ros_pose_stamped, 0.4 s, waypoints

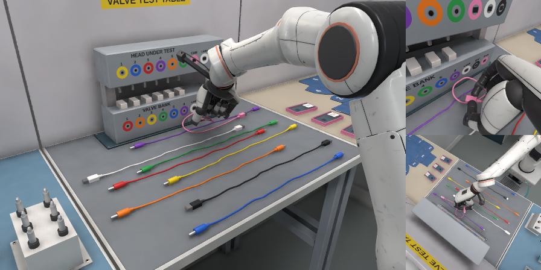R 831 -126 899, 30 28 -91, 64 -77 -2, 2, tips 25 49 154, 26 80 157, 9 64 89, -15 61 80, -31 59 73. Base. Camera 37 313 1312, 77 -45 -45, -49 -87 1
pose: {position: {x: 0.8307, y: -0.1262, z: 0.8986}, orientation: {x: -0.921, y: -0.328, z: -0.194, w: 0.082}}
gripper: {position: 0.0016}
thumb: {thumb_x: 0.0249, thumb_y: 0.0491, thumb_z: 0.1543}
index: {index_x: 0.0258, index_y: 0.0801, index_z: 0.1565}
middle: {middle_x: 0.0092, middle_y: 0.0638, middle_z: 0.0891}
ring: {ring_x: -0.0147, ring_y: 0.0612, ring_z: 0.0796}
little: {little_x: -0.0312, little_y: 0.0594, little_z: 0.0725}
base: {forward: 0.0000, left: 0.0000, turn_left: 0.000}

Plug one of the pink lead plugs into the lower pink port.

pose: {position: {x: 0.8599, y: -0.2341, z: 0.8991}, orientation: {x: -0.964, y: -0.109, z: -0.241, w: 0.025}}
gripper: {position: 0.0000}
thumb: {thumb_x: 0.0250, thumb_y: 0.0578, thumb_z: 0.1506}
index: {index_x: 0.0271, index_y: 0.0712, index_z: 0.1517}
middle: {middle_x: 0.0092, middle_y: 0.0638, middle_z: 0.0890}
ring: {ring_x: -0.0150, ring_y: 0.0617, ring_z: 0.0793}
little: {little_x: -0.0303, little_y: 0.0589, little_z: 0.0725}
base: {forward: -0.0001, left: 0.0000, turn_left: 0.000}
